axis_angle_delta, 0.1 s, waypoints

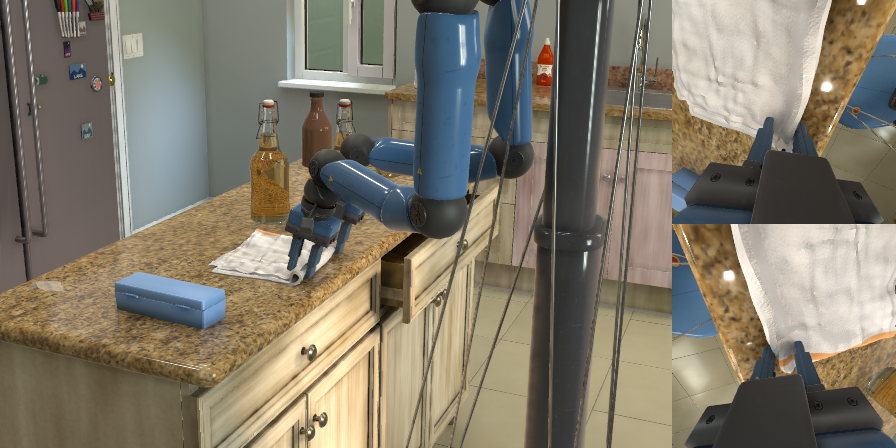R 402 -133 940, 28 -3 -96, 96 -2 28, 30. L 405 31 939, 28 -4 -96, -96 2 -28, 30. Base. Camera -286 1694 1579, 33 -90 -29, -94 -35 0

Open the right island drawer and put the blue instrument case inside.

right position: 0.0 -0.9 4.5; rotation: -0.42 -0.88 -0.21 0.6
left position: 0.0 0.9 4.5; rotation: 0.51 -0.83 0.23 0.3
base: 0.0 0.0 0.0
